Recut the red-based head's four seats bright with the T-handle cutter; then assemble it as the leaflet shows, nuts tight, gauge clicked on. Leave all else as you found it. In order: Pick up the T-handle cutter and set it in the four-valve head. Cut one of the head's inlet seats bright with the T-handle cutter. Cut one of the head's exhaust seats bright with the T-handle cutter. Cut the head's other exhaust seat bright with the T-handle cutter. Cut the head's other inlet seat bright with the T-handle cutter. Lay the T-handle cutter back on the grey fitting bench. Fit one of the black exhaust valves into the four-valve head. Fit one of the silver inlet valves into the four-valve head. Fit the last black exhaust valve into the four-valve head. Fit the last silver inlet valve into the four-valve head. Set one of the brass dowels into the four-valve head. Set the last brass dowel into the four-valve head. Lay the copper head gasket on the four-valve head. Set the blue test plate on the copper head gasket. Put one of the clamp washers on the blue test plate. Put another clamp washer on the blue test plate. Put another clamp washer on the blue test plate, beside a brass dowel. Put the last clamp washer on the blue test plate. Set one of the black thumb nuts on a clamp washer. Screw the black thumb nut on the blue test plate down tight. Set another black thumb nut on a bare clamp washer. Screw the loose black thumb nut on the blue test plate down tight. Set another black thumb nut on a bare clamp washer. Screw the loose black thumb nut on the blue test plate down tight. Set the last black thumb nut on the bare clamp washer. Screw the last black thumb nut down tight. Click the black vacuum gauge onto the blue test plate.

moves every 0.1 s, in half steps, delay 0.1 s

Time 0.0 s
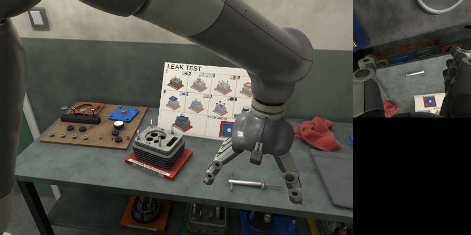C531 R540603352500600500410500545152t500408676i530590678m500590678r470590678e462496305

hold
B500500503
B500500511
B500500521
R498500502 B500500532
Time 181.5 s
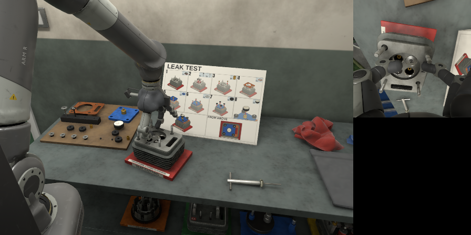C531 R478628440500600500540500592038t500468658i530624657m500529660r470624658e427500378

R497428503r500501499
R486406509i500501500
R472394517
R451408530
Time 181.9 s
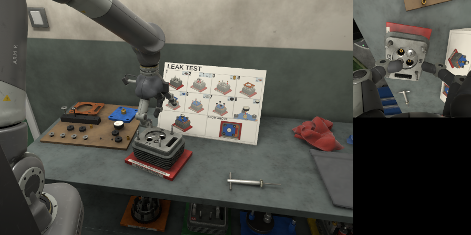C531 R476611441500600500540500592038t500468658i530625656m500529660r470624657e424496369

R426440546
R408480558
R399512563
R397530564
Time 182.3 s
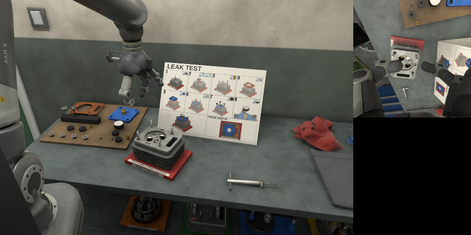C531 R459601452500600500540500592038t500468658i530625657m500529660r470625657e419496369

R395536563
R395536563
R397536564
R397534564
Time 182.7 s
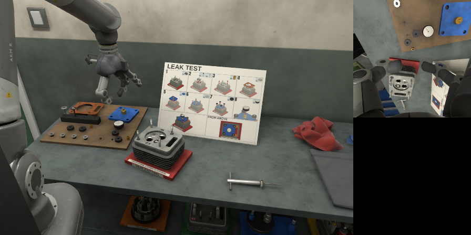C531 R436609466500600499540501592038t500468658i530625657m500529660r470625657e413500380

R395534563e457530549
R397534562
R397536562
R399536563
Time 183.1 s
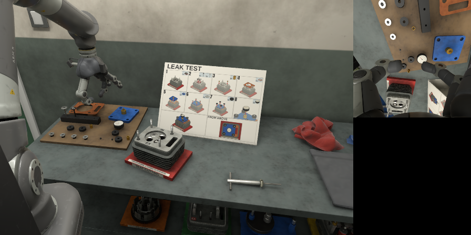C531 R413616480500600499540501592038t500468658i530625657m500529660r470625657e404508392

R399534565
R403534560
R417532551
R442528537
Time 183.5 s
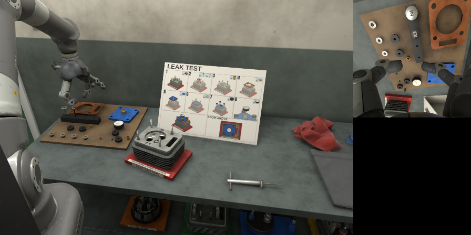C531 R393623491500600499540501592038t500468658i530625657m500529660r470625657e397517401

R468522520
R488514508
R497506503
hold
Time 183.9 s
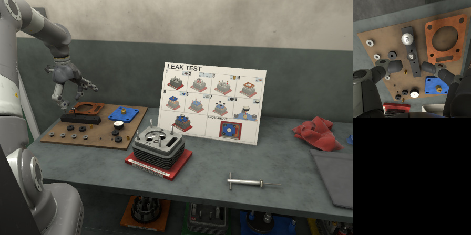C531 R385629497500600499540501592038t500468658i530625657m500529660r470625657e393523406

hold
hold
hold
R502516501
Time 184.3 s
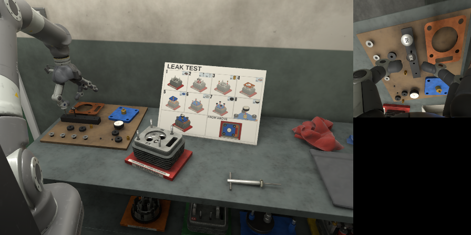C531 R385629497500600500540500592038t500468658i530625657m500529660r470625657e393523406

R502530501
R502536501
R503532499
R501520498
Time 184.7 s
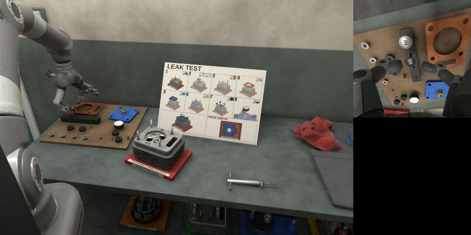C531 R385636497500600500540500592038t500468658i530625657m500529660r470625657e392526408

hold
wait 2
Rt500505500m500496500
Rm500495500
Rt500505500m500495500
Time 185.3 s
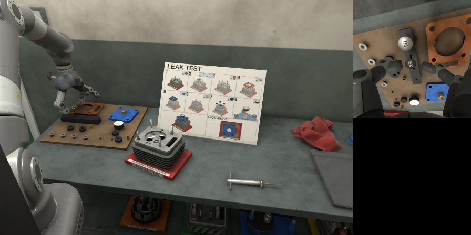C531 R385636497500600500540500592036t500469658i530625657m500529660r470625657e392526408

Rt500503500m500495500
Rt500503500m500495500
Rm500495500
Rt500503500m500495500
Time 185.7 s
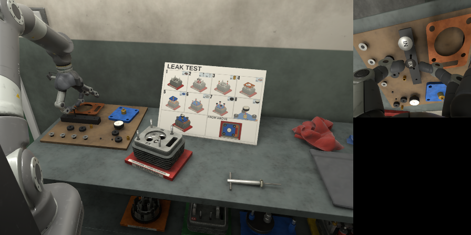C531 R385636497500600500540500592024t500474658i530625657m500522660r470625657e392526408

Rt500504500m500495500
Rt500504500m500495500
Rt500504500m500495500
Rt500501498i500499501m500497498r500499501
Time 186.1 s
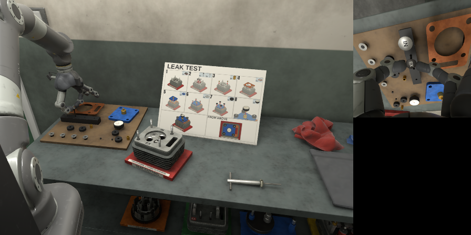C531 R385636497500600500540500592017t500477659i530625657m500517661r470625657e392526408

Rt500502498i500495504m500496497r500494505
R500502500t500501498i500492507r500493506
R500490500t500503499i500493506m500495498r500492506
R500474500i500492506r500492506
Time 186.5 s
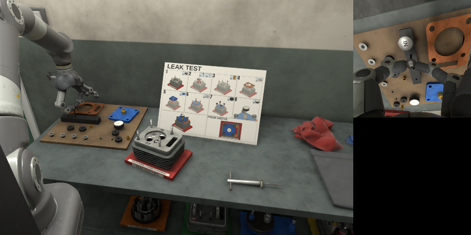C531 R385636497500600500540500592015t500477657i530621661m500516659r470620660e392526408

R505452498i500493505r500492506
R513438490i500494504r500492505
R539442473i500493504r500492505
R564454454i500493504r500492505
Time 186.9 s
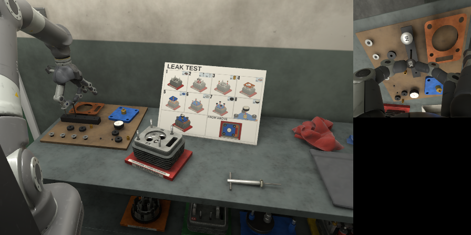C531 R387625495500600500540500592015t500477658i530611667m500515660r470609668e395519402

R583466443500502500500i500493504r500493504
R591476435i500493504r500494504
R595484430498502499500
R595486430498502499500
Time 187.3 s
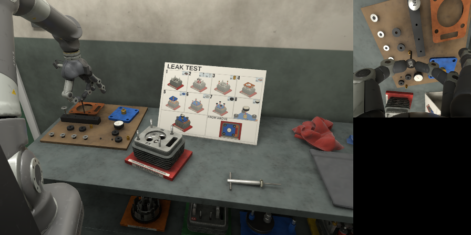C531 R405619483500600501541499591015t500477658i530603672m500515660r470602673e403508391

R596486433
R596486433498502499500
R596486433
R594486432498502499500
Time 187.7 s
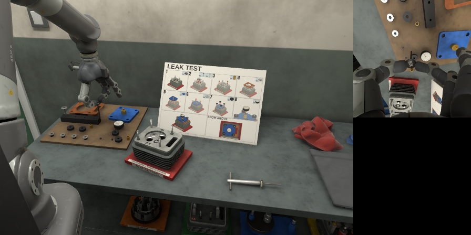C531 R427616467500600501542499591015t500477658i530601673m500515660r470600674e412500379

R594486432
R596488433498502499500
R596488433498502499500
R596486433
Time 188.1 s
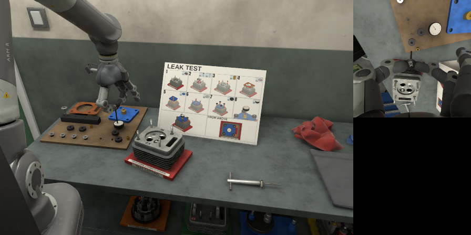C531 R445613454499600501543500590015t500477658i530601673m500515660r470600674e416497372

R594488432498502499500
R591490435
R578494445
R561500455
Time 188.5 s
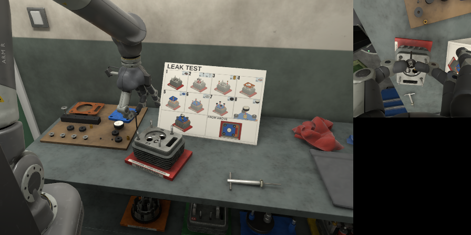C531 R468610438499600500544500590015t500477658i530601673m500515660r470600674e422494364

R535510473499502497500
R515516489
R503512499
hold
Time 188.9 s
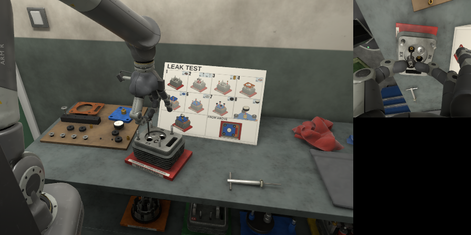C531 R475613433500600500545500590015t500477658i530601673m500515660r470600674e424494364

R500500500
hold
R500502500
R499512502
R499524502
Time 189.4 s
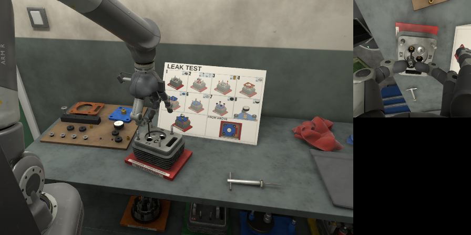C531 R475613433500600500545500590015t500477658i530601673m500515660r470600674e424495365

R500528500
R501524498501500503500
R507516494507500514500
R514512493512500518500
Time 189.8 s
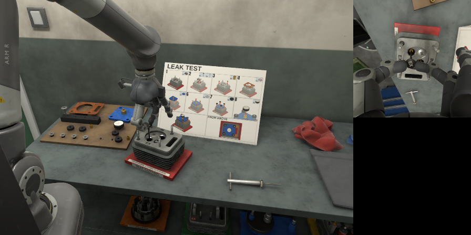C531 R475619433498600500544500590015t500477658i530601673m500515660r470600674e425496368

R504506491516500502500
R485504490514502480500
R475504499499502471500
R480504513482500475500
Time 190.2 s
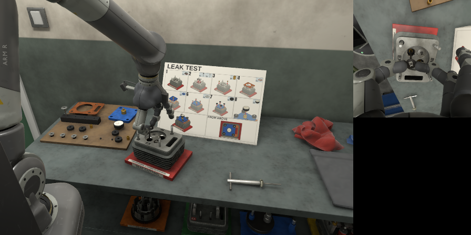C531 R474619431502599510545490589015t500478658i530601673m500516659r470600674e423493361

R495504524471500491500
R506506522469502507500
R519506512482502523500
R523506501500500532500
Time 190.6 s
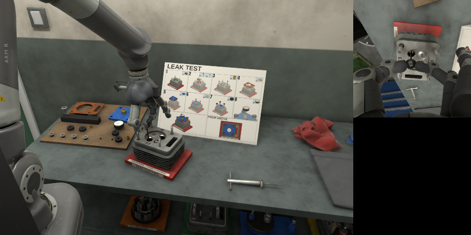C531 R473619434507600493545504589015t500478657i530601673m500516660r470600674e422497371

R519504486518500525500
R506502479528502511500
R493498486516502491500
R487500501497500480500
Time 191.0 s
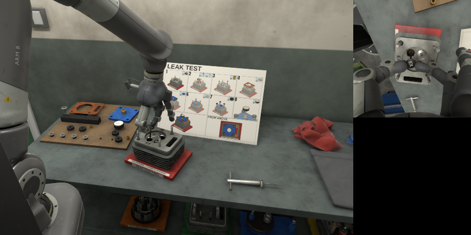C531 R476620432491600503545501589015t500477658i530601673m500515660r470600674e427496368

R487504510491500484500
R496504505
hold
hold
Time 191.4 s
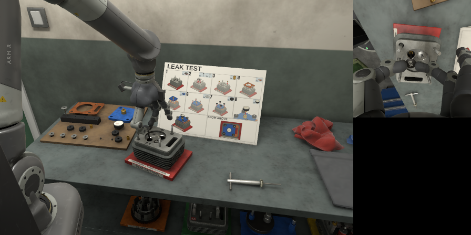C531 R475621433500600500545500589015t500477658i530601673m500515660r470600674e425496368

hold
hold
R500508500
R500518500
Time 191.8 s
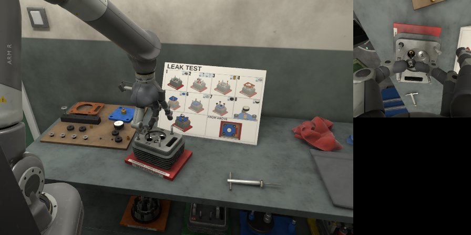C531 R475621433500600500545500589015t500477658i530601673m500515660r470600674e425496369

R500530500
R500536500
R500532500
R500522500
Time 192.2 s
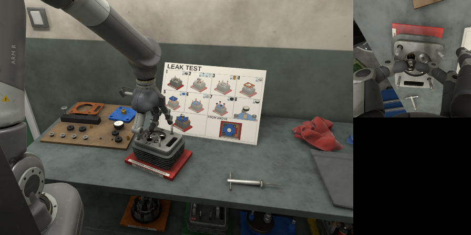C531 R475628433500600500545500589015t500477658i530601673m500515660r470600674e426498373

R500510500
hold
hold
Rt500502499m500498499
Rt500499500m500499500
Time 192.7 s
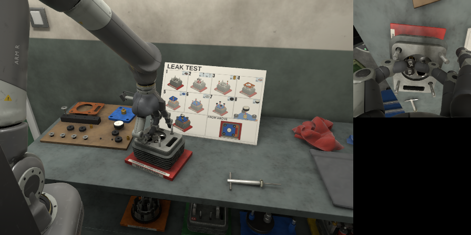C531 R475630433500600500545500589015t500477658i530601673m500515660r470600674e426498374

Rt500498500m500502500
Rt500497500m500503500
Rt500496500m500505500
Rt500492500i500507496m500510500r500507496
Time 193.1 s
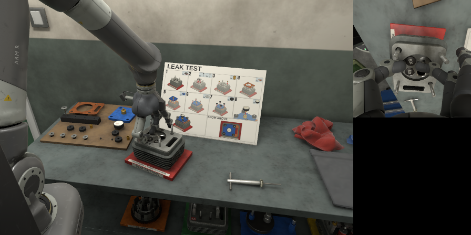C531 R475630433500600500545500589020t500475658i530601673m500518660r470600674e426498374

Rt500492500i500515491m500512500r500515490
Rt500494500i500516489r500516490
Rt500497500i500515489r500515489
Rt500499500i500510492r500511492
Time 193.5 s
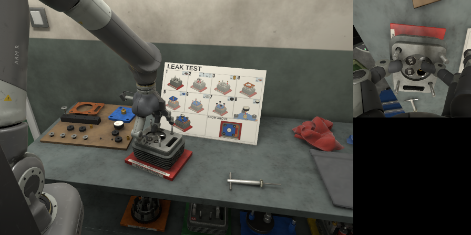C531 R475630433500600500545500589038t500468658i530617663m500529660r470618663e426498374

Ri500507494
Ri500504497
R500494500r500505496
R500480500i500501499r500505496
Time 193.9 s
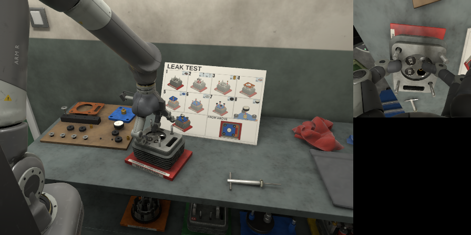C531 R475629433500600500545500589039t500467658i530625657m500530660r470622660e426498374

R500456500r500503497
R497430501
R486410507r500502498
R472396517
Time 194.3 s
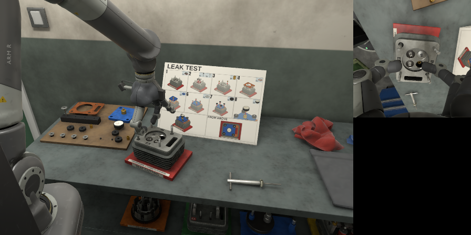C531 R474615434500600500545500589039t500467658i530624657m500530660r470622660e424495365

R451406532
R429434547
R412472559
R402506566
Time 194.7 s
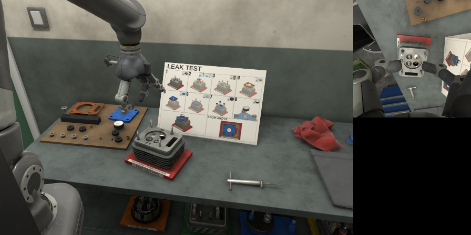C531 R459600443500600500545500589039t500467658i530624657m500530660r470623658e420493361

R399526565
R398532567
R400532566
R400532566
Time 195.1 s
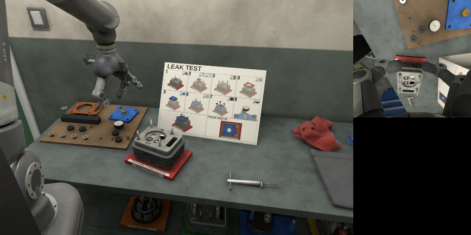C531 R437606458501600499545501589039t500467658i530624657m500530660r470623658e415496371

R399532565
R400530566
R400530566
R400532566e457534554
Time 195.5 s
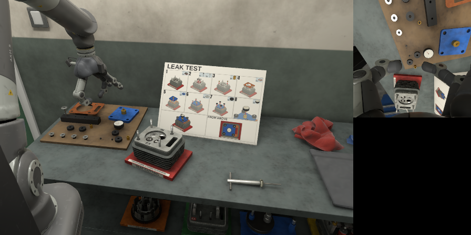C531 R415613472501600499545501589039t500467658i530624657m500530660r470623658e408503384

R399532565e452540554
R399530565
R400530566
R403532565
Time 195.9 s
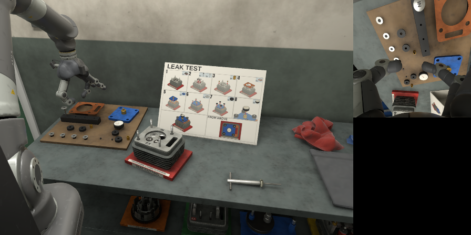C531 R392620487501600499545501589039t500467658i530624657m500530660r470623658e398513396

R412532559
R423528551
R444524538
R470520522
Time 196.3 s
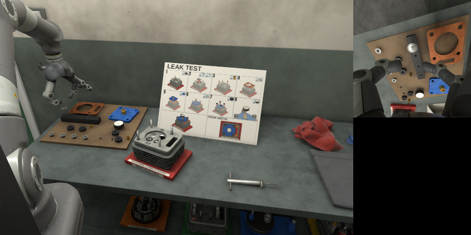C531 R376626497501600499545501589039t500467658i530624657m500530660r470623658e391523405

R490514509
R499506502
hold
hold
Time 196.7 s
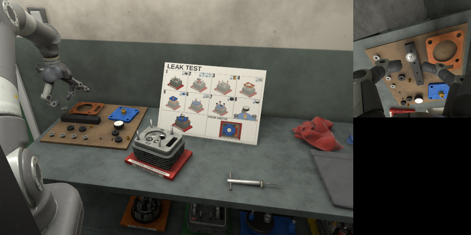C531 R374629499500600500545500589039t500467658i530624657m500530660r470623658e389527407

hold
R500514500
R500530500
R500538500
R500532500
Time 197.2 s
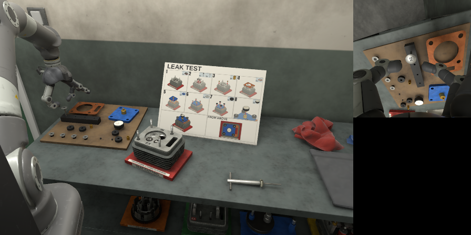C531 R374633499500600500545500589039t500467658i530624657m500530660r470623658e389528409

R500518500
hold
hold
hold
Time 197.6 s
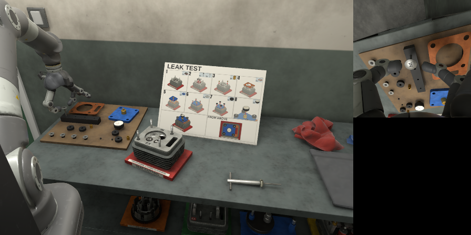C531 R374637499500600500545500589039t500467658i530624657m500530660r470623658e388529409

Rt500506500m500495500r500502498
hold
Rm500495500
Rt500503500m500495500r500502498
Rt500502500m500495500
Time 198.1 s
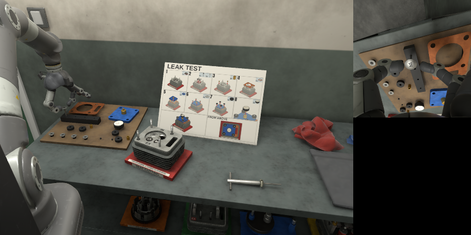C531 R374637499500600500545500589029t500473658i530624657m500525660r470623659e388529409

Rt500502500m500495500
Rt500503500m500495500
Rt500504500m500495500
Rt500504500m500495500
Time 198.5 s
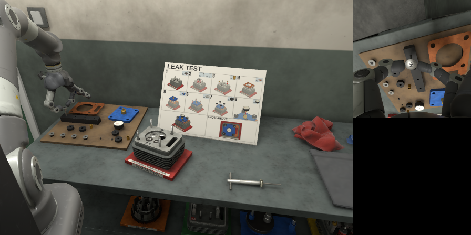C531 R374637499500600500545500589021t500475658i530624657m500519660r470622660e388529409

Rt500500499m500498499
Rt500502498i500495504m500496497r500499500
Ri500493506m500496497r500496504
R502494501t500503498i500492506m500495498r500494505
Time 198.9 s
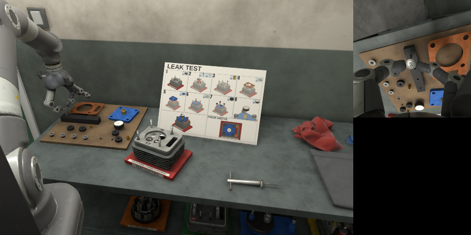C531 R374636499500600500545500589018t500476658i530622659m500517659r470619662e388529409

R502482501t500503499i500492506m500496499r500495504
R503462499i500492506r500495504
R509442495i500492505r500496503
R530436484i500492505r500497502
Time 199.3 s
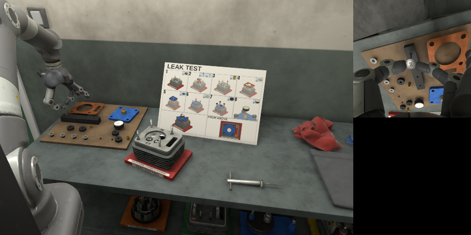C531 R374631499500600500545500589017t500476658i530613666m500517660r470613666e389526407

R561446466i500492505
R586462452500502500500
R598474444i500494504r500498501
R602484439498502499500
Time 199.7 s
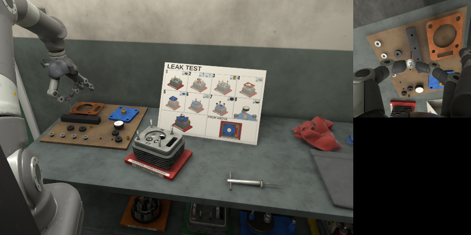C531 R389620491500600501545499589017t500476658i530604672m500517660r470611668e398514397

R604486440498504499500r500497502
R605488441i500498501r500496502
R605488441498504499500
R606488441498504499500
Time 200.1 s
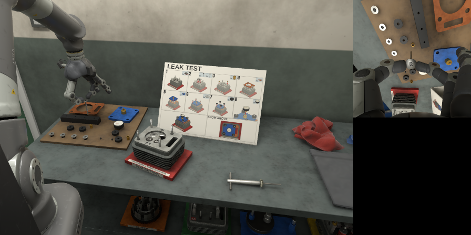C531 R412617477500600501547499588017t500476658i530600674m500517660r470606671e407505387

R606488441498504499500r500496502
R604488440
R603488442498502499500r500495502
R606488441498504499500
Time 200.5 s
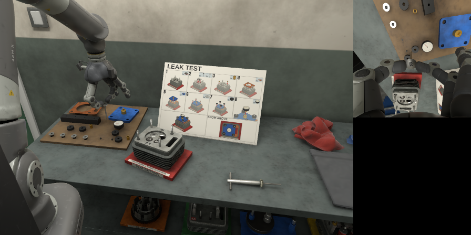C531 R435615464500600500549500587017t500476658i530600674m500517660r470602673e415500378

R606488441500504500500
R606486441500504500500
R604486440
R604490440498502499500
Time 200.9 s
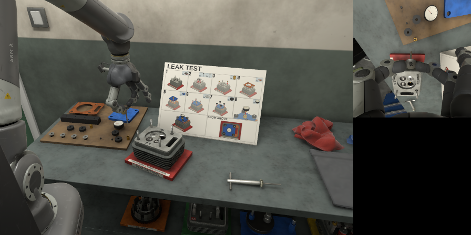C531 R455612453499600501552500586017t500476658i530600674m500517660r470599674e420497373

R603490442498504499500
R594492447
R581496455
R558506469
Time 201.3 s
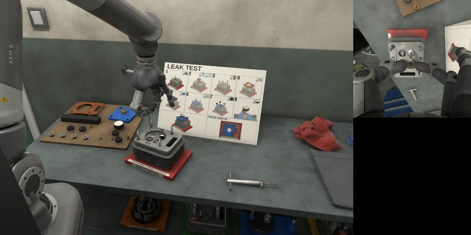C531 R477610440499600500553500585017t500476658i530600674m500517660r470599674e425496369

R530516484
R509516495
hold
R500500500
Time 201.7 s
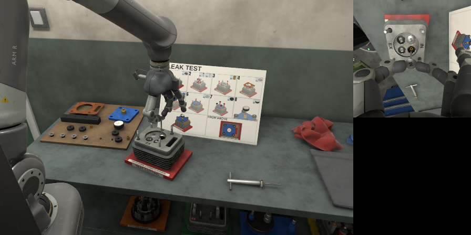C531 R485613436499600500553500585017t500476658i530600674m500517660r470599674e428497371

R500500500
hold
R500506500
R501518503
